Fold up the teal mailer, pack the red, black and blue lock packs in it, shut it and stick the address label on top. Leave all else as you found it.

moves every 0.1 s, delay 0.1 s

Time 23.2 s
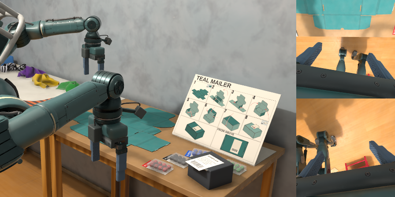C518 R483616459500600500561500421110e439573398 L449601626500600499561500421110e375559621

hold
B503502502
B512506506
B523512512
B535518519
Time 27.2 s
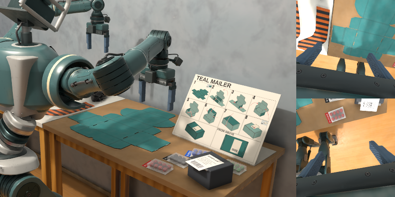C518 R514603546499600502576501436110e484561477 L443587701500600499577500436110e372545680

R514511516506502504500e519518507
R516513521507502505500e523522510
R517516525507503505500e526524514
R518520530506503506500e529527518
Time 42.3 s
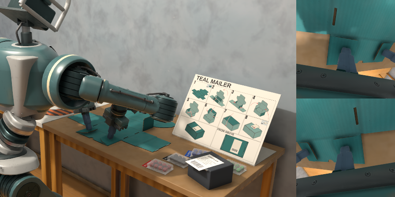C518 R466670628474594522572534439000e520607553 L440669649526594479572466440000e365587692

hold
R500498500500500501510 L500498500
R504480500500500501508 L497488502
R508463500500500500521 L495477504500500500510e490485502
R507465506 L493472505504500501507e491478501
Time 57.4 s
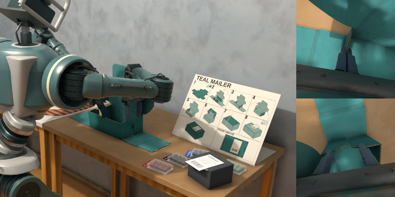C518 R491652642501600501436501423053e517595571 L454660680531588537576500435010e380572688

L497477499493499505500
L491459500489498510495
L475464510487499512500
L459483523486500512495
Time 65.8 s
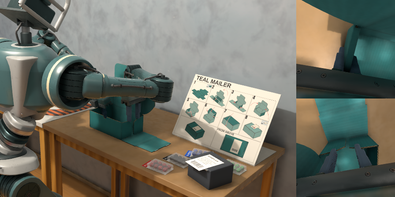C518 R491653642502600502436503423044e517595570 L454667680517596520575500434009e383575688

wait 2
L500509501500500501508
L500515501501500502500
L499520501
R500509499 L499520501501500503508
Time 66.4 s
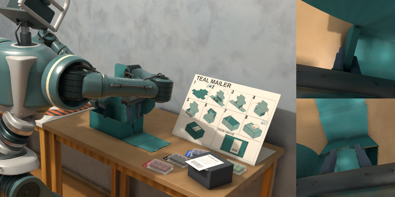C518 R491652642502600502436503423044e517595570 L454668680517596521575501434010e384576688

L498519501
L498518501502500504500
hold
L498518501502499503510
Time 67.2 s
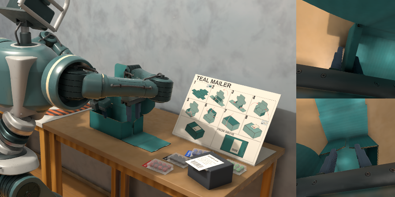C518 R491653642502600502436503423044e517595570 L453670680514597521575504434017e386577687

hold
R501505498498499501497 L500521501
R506488494498494501500
R512471489499487501497 L500520501502499500497
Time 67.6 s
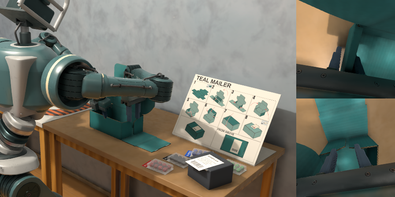C518 R491652641502600501437502422041e518594570 L453670680513597521575504434022e385578687

R518471485500478500500 L501514501501499498496
R523487481499471500497 L502508500500499497500
R524498479499468501500 L502507500500499497497
R524500479499467501497 L502506501500499497500
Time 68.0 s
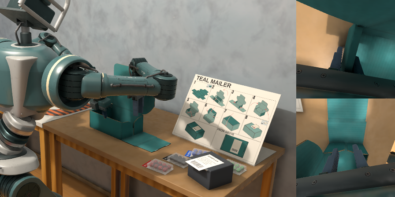C518 R499644634501600501466501406035e521590560 L453670679515597519575502434015e384578688

R524501479499467500500 L501506501500499498497
R524502479499466500497
R524505478499467500500 L500507501501500499497
R525510478499467500497
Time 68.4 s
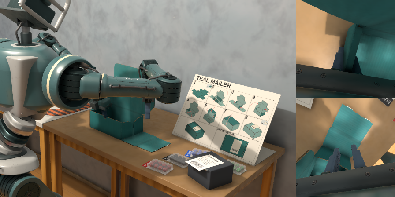C518 R508643626500600501507501400029e523589552 L454670679516597519575500434012e383578688

R526520477500467500500
R527529476500467500497
R527534476500467500500
R526533478500469500497
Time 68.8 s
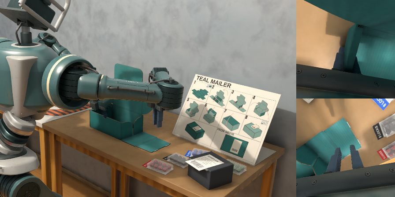C518 R520652615500600500557500418023e524592539 L454670679516597519575500434010e383578688

R517522486500480500500
R506509495500492500497
hold
R500500500499500500497
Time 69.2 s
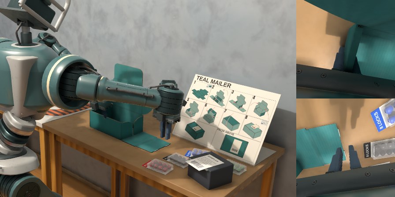C518 R526660610500600501575500434017e523594535 L454670679516597519575500434010e383578688

hold
R500501501500500500497
hold
R500501501500500500497
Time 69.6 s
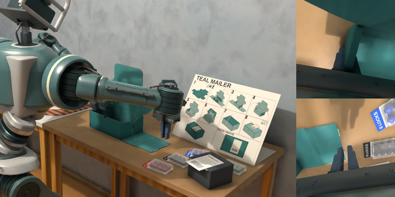C518 R526660610500600500575500434011e523594535 L454670679516597519575500434010e383578688

hold
R501504500499500499495
R500522498497501497500e500503505
R499539496495502495500
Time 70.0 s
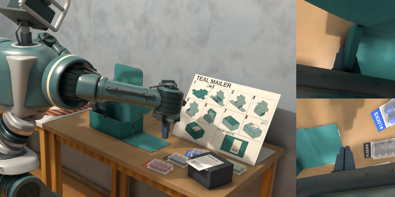C518 R526661610501600500575499434000e523594536 L454670679516597519575500434010e383578688

R499532497
hold
hold
R500500501
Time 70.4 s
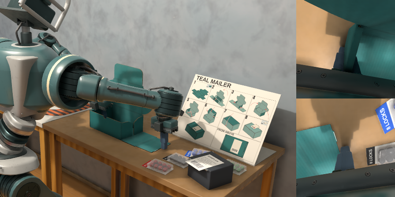C518 R525671609505600496574493433000e523597538 L454670679516597519575500434010e383578688

R499504502499500499500
R498507503
R497506504499500499500
R496500505
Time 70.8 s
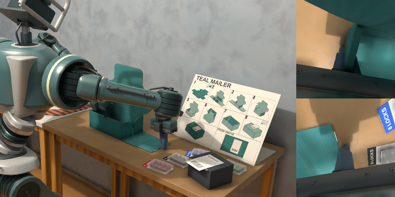C518 R525672609506600495574492433000e523597539 L454670679516597519575500434010e383578688

R495492506502500502500
R497481504504500504500
R495472506505500505500
R492468508504500505500
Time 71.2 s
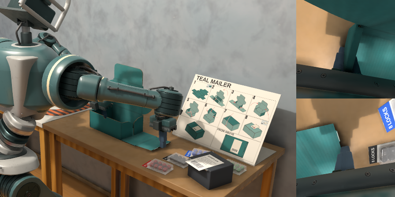C518 R524667610504600498574496433000e523595538 L454670679516597519575500434010e383578688

R488467512506499506500
R484468515508499509500
R480476519510500511500
R478487521511500512512
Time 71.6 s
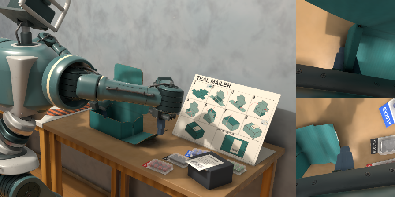C518 R519654615494600506574509433000e523592536 L454670679516597519575500434010e383578688

R478500521511500511500
R481510518508500509530
R491523509502500503500
R502533500495500496518
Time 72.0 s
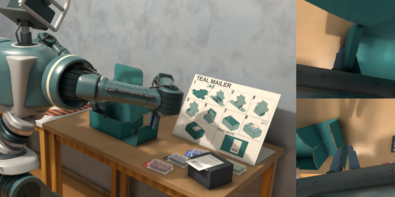C518 R510654622480596518571527435023e523596537 L454670679516597519575500434010e383578688

R507535495490500490500
R506532495488500487500e500502520
R503525498490500488500e499503522
R501518501492500491500e499502517
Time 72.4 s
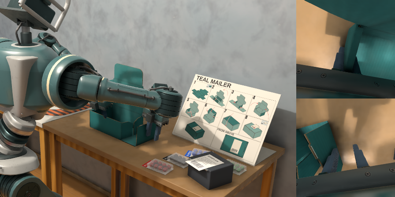C518 R512668620494600505574508433036e523598545 L454670679516597519575500434010e383578688

R498510503e499502512
R496503504e499502509
R497493504
R496485504
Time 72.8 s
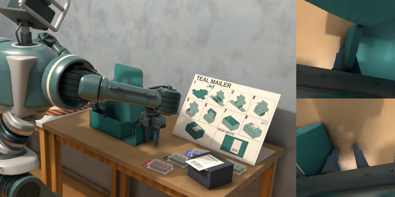C518 R512671621500600500574500433036e522598548 L454670679516597519575500434010e383578688

R494479507505500505500
R491477510511500511500
R486477514515500516500
R482479518517500518500
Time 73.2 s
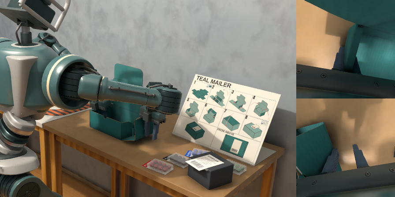C518 R510662623491599509573513433035e523597543 L454670679516597519575500434010e383578688

R478483521518500519500
R477488522517500518500
R478494522516500517500
R480497520515500516500
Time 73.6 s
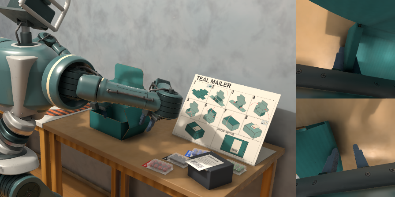C518 R501655630466589531565546440036e522600538 L454670679516597519575500434010e383578688

R486495514513500513500
R490490510510500510500
R490489511
R487492514500500500500
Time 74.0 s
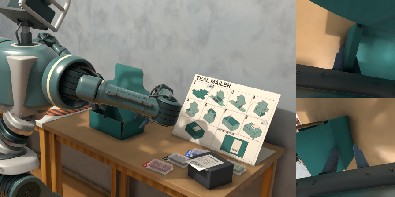C518 R495652636451575545556566450036e521603537 L454670679516597519575500434010e383578688

R483500516493500494500
R484506516489500488500
R491512512487501483500e501488535
R498517508488503480500e500486532
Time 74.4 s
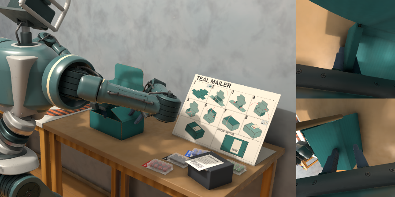C518 R489652642461584537563554444036e522600549 L454670679516597519575500434010e383578688

R503520506490504478500
R505522506492504477500
R506522506493503478500
R507523505494502478500
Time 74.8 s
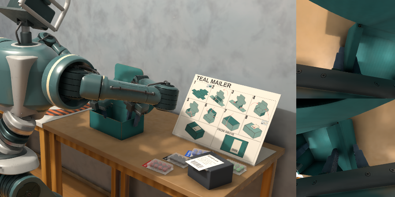C518 R489659644491596527572525435037e520597561 L454670679516597519575500434010e384578688

R507523504494502480500
R505520504495501484497
R505512501497500490500
R505505497499500496488
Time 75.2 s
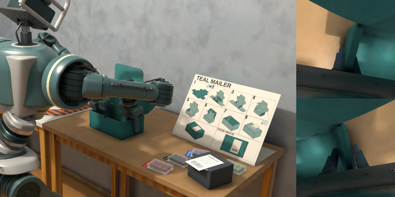C518 R491668646516597520574502433034e517598570 L454670679516597519575500434010e384578688

R506501495
R508500494499501500490
R507500495498501500490
R506499497498500499490
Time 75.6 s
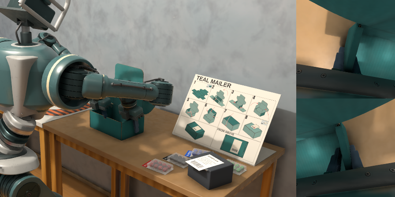C518 R492667645517596521574502433018e518598568 L454670679516597519575500434010e384578688

R504499498499500499492
R502499499499500499494
R502499500499501500495
R502500500
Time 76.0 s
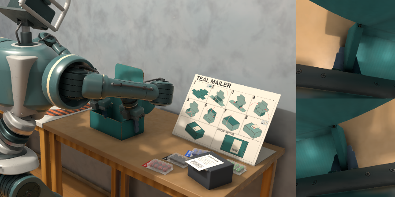C518 R493667644518596520574500433009e518597568 L454670679516597519575500434010e384578688

R502501500
R502503500
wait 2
R501509500499501499508
R501515500
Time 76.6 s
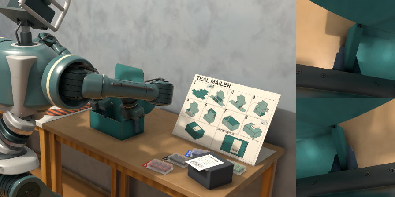C518 R493667644517596520574500433009e518598568 L454670679516597519575500434010e384578688

R502519500498501498500
R502520499497501498508
R501519498496501498500
R501518498
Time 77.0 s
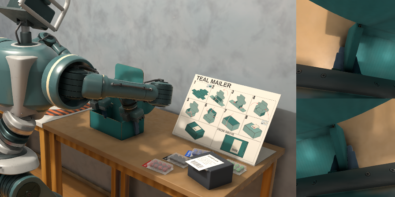C518 R493670644519596520575499433010e517599569 L454670679516597519575500434010e384578688

R501518498496501498500
R501518498496501498510 L499507502501500499507
R501518498496501498506
R501518499498501498500 L499506502501500499508
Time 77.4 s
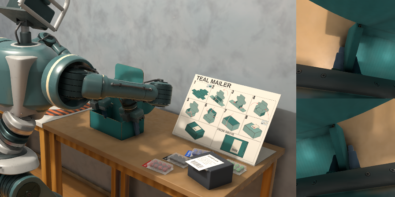C518 R494670644519597517575497434020e517599570 L454670679516597519575500434017e384578688

R502519500499501497503 L500501501501501500500
R502520500 L501493501501501501500
R501521500 L498475498497501503500
L495457496492501506504
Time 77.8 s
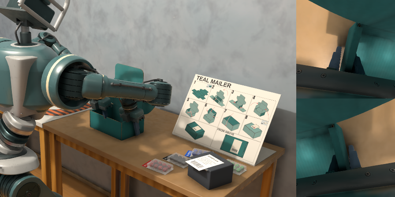C518 R494671644520597517575496434016e517599570 L454668679515597520575502433022e383576688

R501521500 L492449496488500510500
R501519500 L491450497486500511513e490478499
R501508501501501499500 L485457504489500508500e485480500
R499493501502501501500 L478466512494500505516
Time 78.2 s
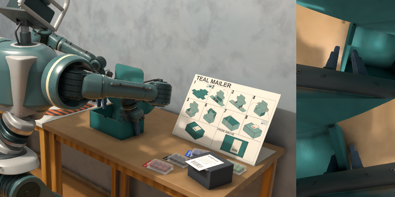C518 R494671644519597516575496434022e517599570 L450647677503600503574500433039e377567688

R497471498499501504500 L474472518
R494450494495501508506 L473474519499500501516
R493442488490501512500 L473475519
R495448483487503513515 L473476519500500500517
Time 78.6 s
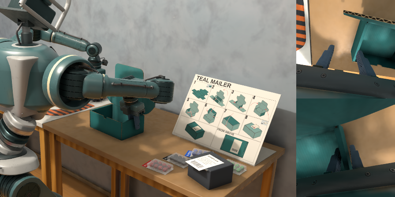C518 R492657642511599511574500433028e519591568 L439635684500600500574500433063e364563689

R502466470491508510500 L473476519
R509484456496514505519 L475478518e474493498
R513495447499517501500 L485486511
R513497448500518500517 L495496503
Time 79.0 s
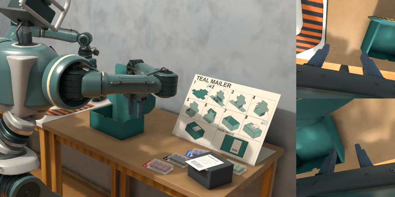C518 R494644628500600500563500423055e523587555 L428625692501600500574499433077e353560688

R513499448500520500500
R514500448500523500510 L500501500
R513501453499526500500
R512503460499528500503
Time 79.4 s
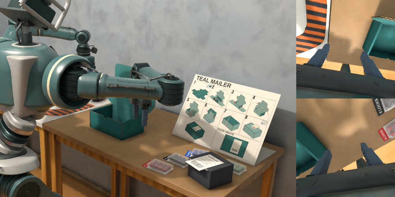C518 R500644606501600501537501407074e523587532 L428625692500600500574500433077e353560688

R511505467500529500500
R511506470500530500503
R511506473500530501500
R511506473499531500500
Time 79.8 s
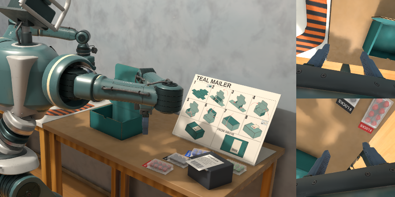C518 R505645592501600500495500400080e520587517 L428625692500600500574500433077e353560688

R512510471499530500500
R513517468500529500504
R514527464500525500500
R514532464500519500500
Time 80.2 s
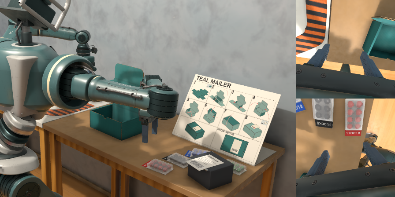C518 R510649581500600500457500409084e516587507 L428625692500600500574500433077e353560688

R509522477500511500500
R503509491
hold
R500500500
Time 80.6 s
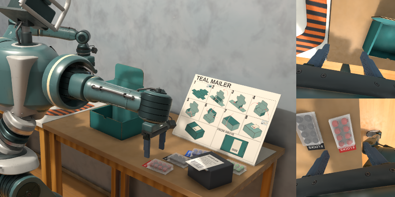C518 R514658571500600500442500419084e511586498 L428625692500600500574500433077e353560688

hold
hold
hold
L499500500
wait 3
R508515495500500500497
